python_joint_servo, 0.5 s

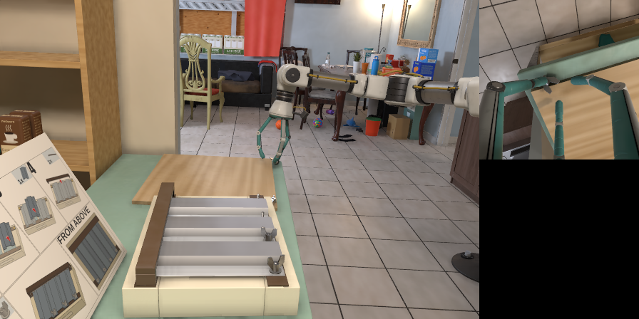R joints 81 61 -67 75 88 -88 -44, 668 -503 35, 11 17 -98, 55 81 21, 50, tips 0 -31 199, 27 15 199, -27 16 200. Torso joints 261. Base. Camera 517 854 483, 18 -93 -32, -98 -21 4
arm.servo_j([1.408, 1.060, -1.172, 1.300, 1.537, -1.530, -0.764])
arm.gripper.move(0.050)
arm.move_thumb(0.000, -0.031, 0.199)
arm.move_index(0.027, 0.015, 0.199)
arm.move_middle(-0.027, 0.016, 0.200)
torso.move(0.261)
base.move(0.000, 0.000, 0.000)

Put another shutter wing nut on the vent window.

arm.servo_j([1.392, 1.093, -1.170, 1.314, 1.531, -1.527, -0.730])
arm.gripper.move(0.041)
arm.move_thumb(0.000, -0.027, 0.199)
arm.move_index(0.022, 0.012, 0.198)
arm.move_middle(-0.021, 0.013, 0.199)
base.move(0.000, 0.000, -0.001)
